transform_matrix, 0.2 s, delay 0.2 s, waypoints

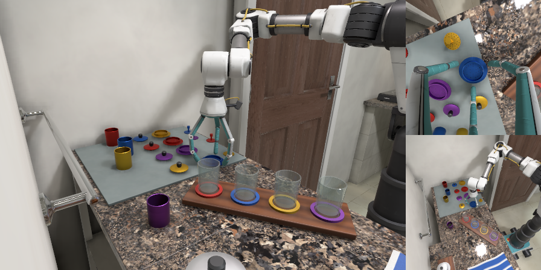R 450 -397 939, 0 0 -100, 77 64 0, 84, tips 0 -48 200, 42 24 200, -42 24 199. Base. Camera 929 217 1310, -55 -76 -35, -81 58 1
matrix: -0.644 0.765 -0.002 0.450 0.765 0.644 0.000 -0.397 0.001 -0.001 -1.000 0.939; gripper: 0.084; thumb: 0.000 -0.048 0.200; index: 0.042 0.024 0.200; middle: -0.042 0.024 0.199
base: 0.000 0.000 0.000

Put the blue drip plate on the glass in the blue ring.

matrix: -0.641 0.768 0.002 0.450 0.768 0.641 0.003 -0.397 0.000 0.004 -1.000 0.936; gripper: 0.082; thumb: 0.000 -0.046 0.200; index: 0.040 0.023 0.200; middle: -0.040 0.023 0.199
